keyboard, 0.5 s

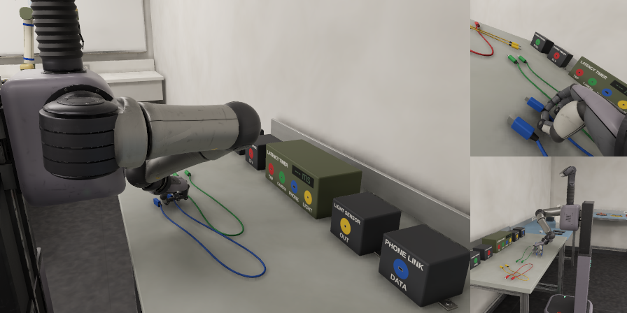R -171 465 947, -10 92 38, 76 -18 62, 0, tips 15 30 90, 16 44 92, 5 36 58, -8 34 52. Base. Camera 1292, 0 33 94, 100 1 0

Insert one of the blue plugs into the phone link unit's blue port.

> d35 r54 s39 k5 e7 j4 middle 0 0 -3 ring 0 1 -4
